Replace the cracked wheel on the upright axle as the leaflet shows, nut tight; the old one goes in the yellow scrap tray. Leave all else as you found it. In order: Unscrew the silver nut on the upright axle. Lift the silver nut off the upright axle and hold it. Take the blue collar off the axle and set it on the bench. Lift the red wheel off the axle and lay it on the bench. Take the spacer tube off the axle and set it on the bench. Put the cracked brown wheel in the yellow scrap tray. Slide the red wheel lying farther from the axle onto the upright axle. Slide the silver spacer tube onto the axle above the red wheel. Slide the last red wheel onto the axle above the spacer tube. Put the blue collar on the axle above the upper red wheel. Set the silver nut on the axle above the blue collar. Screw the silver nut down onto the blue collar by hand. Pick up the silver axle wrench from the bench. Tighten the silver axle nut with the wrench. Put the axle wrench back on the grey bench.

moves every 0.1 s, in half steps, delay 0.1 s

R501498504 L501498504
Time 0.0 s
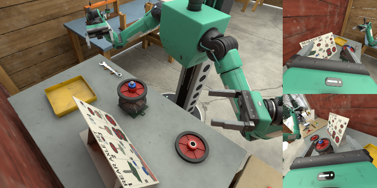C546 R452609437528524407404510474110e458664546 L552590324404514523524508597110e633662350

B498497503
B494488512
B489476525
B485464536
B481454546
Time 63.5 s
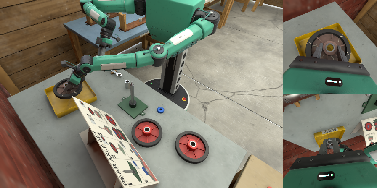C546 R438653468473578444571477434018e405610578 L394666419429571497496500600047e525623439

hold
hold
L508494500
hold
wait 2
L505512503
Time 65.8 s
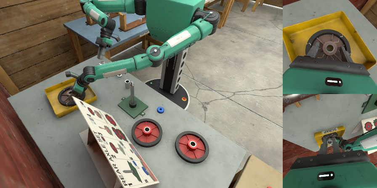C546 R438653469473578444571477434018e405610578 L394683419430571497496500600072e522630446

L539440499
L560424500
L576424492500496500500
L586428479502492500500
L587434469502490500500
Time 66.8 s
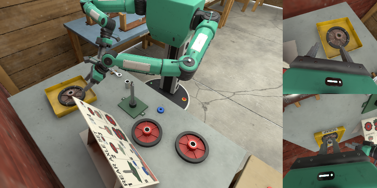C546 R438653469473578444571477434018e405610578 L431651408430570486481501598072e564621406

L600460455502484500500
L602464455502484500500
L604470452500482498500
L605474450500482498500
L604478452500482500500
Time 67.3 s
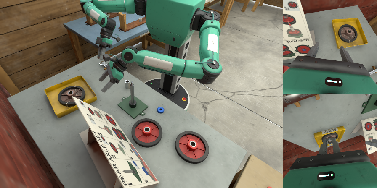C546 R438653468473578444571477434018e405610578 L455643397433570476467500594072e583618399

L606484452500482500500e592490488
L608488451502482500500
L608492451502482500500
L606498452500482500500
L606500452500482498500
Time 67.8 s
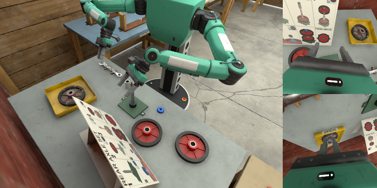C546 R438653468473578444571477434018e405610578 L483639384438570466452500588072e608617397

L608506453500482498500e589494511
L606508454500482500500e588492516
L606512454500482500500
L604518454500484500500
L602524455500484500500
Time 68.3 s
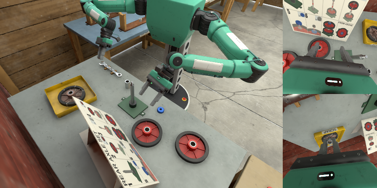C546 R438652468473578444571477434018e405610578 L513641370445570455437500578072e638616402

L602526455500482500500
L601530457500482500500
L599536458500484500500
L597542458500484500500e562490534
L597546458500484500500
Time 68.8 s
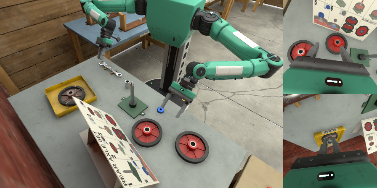C546 R438652468473578444571477434018e405610578 L537649359451570448427500568072e654616410

L593550461500484500500
L592556463501484498500
L583560461500484500500
L573562460500486500500
L549560465500490500500
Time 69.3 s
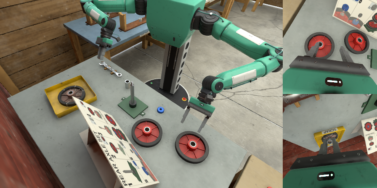C546 R438652468473578444571477434018e405610578 L561663348459571442418500557072e668614419

L520548472
L500532484
L497512495
hold
hold
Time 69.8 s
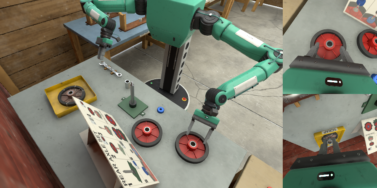C546 R438653468473578444571477433018e405610578 L567675341462571441416499553072e668617419

hold
hold
L498498500
L496498501
L495498503
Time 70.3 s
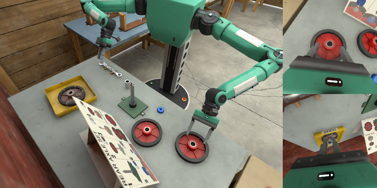C546 R438652468473578444571477434018e405610578 L567675341462571440415499553072e668617419

hold
hold
L500498500
L496508493
L492518485
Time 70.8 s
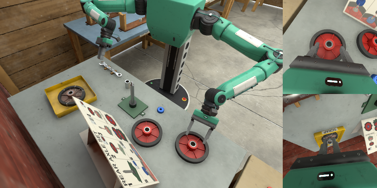C546 R438652468473578444571477434018e405610578 L566675341462571440415499553072e667617418

L491526482
L492528483e478508485
L493526487e480506486
L494518491e486510491
L498510499
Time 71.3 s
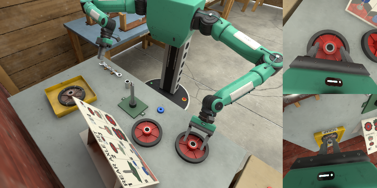C546 R438653468473578444571477434018e405610578 L564682336462571440415499553072e663619416

L500502502
hold
L500498502500500500460
L500498502500500500460
L500498502500500500460
L500498502500500500460
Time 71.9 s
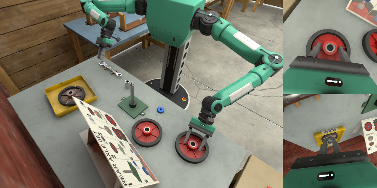C546 R438652468473578444571477434018e405610578 L564683336462571440416499554046e663620415

L500498502500500500490
L500498502500500500490
L500498502500500500490
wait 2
L500472502
L500444502
L498410500498500500500
L497390505
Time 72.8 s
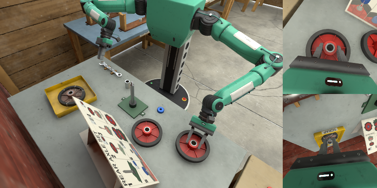C546 R438653468473578444571477433018e405610578 L564676336462571441415499553046e664618416

L485384514498502500500
L468392528498508500500
L447412546500514500500
L428430561500518500500e472490480
L417446572498518500500e465494475
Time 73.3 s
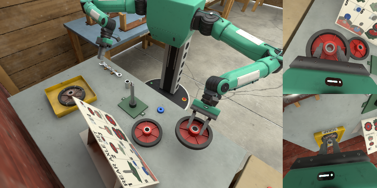C546 R438652468473578444571477433018e405610578 L556651343458571443419500559046e662613414

L414454576499520502500e461498474
L414460576500522502500e457504473
L417460574500520500500e450502471
L416460576498520500500e445500470
L414460578498522500500e443498470
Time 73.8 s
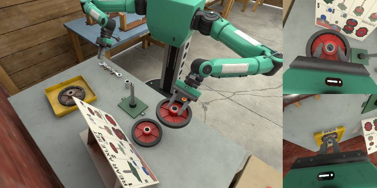C546 R438652468473578444571477433018e405610578 L536641360450571451430500571046e654613409

L414460578500522502500e435498470
L416460576500520502500e427494470
L417460576500520500500
L417460576500522500500
L417458576499522502500
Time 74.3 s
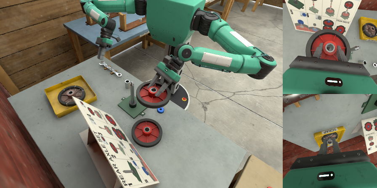C546 R438653468473578444571477433018e405610578 L513632380441571461445500583046e636612401

L418462577499520502500
L423476572500518500500
L429492564500518500500e423496490
L455514544500512502500e458508496
L482530521500506502500e484514500
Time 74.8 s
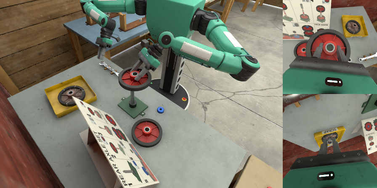C546 R438653468473578444571477433018e405610578 L492626398435571472461500592046e615610397

L501524506
hold
hold
hold
hold
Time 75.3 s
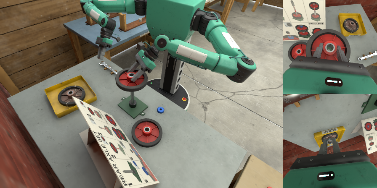C546 R438652468473578444571477434018e405610578 L489630401434571474463499593046e614612397

hold
L504498501
hold
hold
hold
L502512501
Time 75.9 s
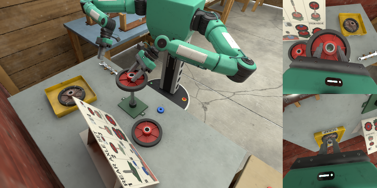C546 R438653468473578444571477434018e405610578 L489631401434571474463499593046e614612397

L505530503
L505538503
L504538501
L502550501
L502564501
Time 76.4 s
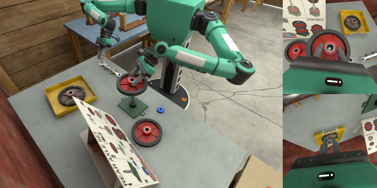C546 R438653468473578444571477434018e405610578 L489640401434571474463499593046e615617397

L502574501
L504576501e506536509
L502580501e504536509
L502576501e502536510
L502572501e500534508
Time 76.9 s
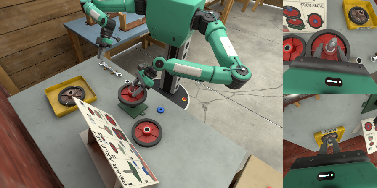C546 R438653469473578444571477434018e405610578 L489661401434571474463500593046e617626399

L502556501
L502540501
L502524501
L502510501
hold
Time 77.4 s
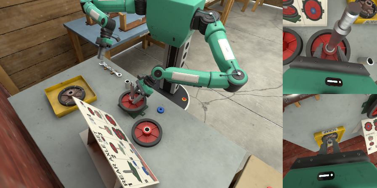C546 R438653468473578444571477434018e405610578 L489673401434571474463500593046e617633401

hold
L502496501500500500500
hold
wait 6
L502496501500500500526
L502498501
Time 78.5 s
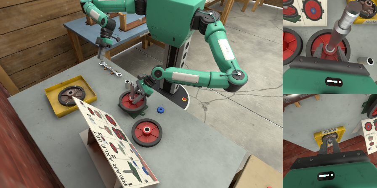C546 R438653468473578444571477434018e405610578 L489673401434571474463500593046e617633401

hold
hold
hold
L507488502
L514470507
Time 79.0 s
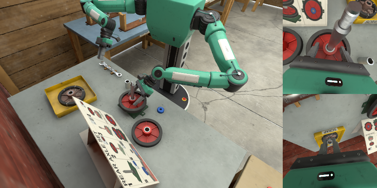C546 R438653468473578444571477434018e405610578 L490673401434571474463500593072e617633401

L530448513
L546434522500500500497
L550442544500504500500
L540470573500510498488e523484501
L525496597501514496500e500498500
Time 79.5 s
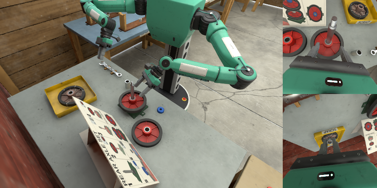C546 R438652468473578444571477434018e405610578 L499660408434571475465500594059e625628401

L507510605502518493500e476504495
L489516606502522493500
L474518603501522494500
L458520588501522494500
L443522569501520496500
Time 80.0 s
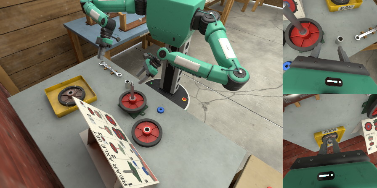C546 R438653468473578444571477433018e405610578 L495664436435575489484501599057e613631400

L445526546501514496500e428514501
L460528522501508498500
L481520505
hold
hold
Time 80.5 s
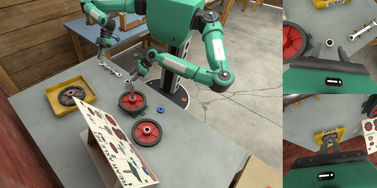C546 R438653468473578444571477434018e405610578 L486670442436576494491500600057e602634401

hold
L500502500
L492512500
L481524498
L475532498
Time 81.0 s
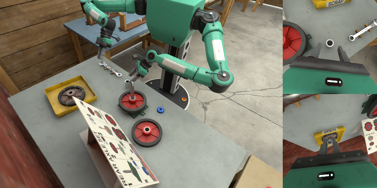C546 R438653469473578444571477434018e405610578 L484672442436576494491500600057e601635401

L475536498
L481532498
L490526500
L498512500
L500504500
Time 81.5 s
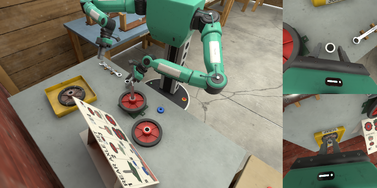C546 R438653468473578444571477434018e405610578 L479681442436576494491500600057e597640403

hold
L502498501500500500460
L502498501500500500460
L502498501500500500460
L502498500500500500490
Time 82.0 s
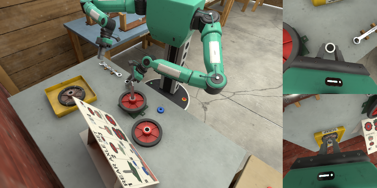C546 R438653469473578444571477434018e405610578 L479681441436576494491500600031e597641403

L502498501500500500490
L502498501500500502490
L502498501
L502498500500500500500
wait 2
L502498501
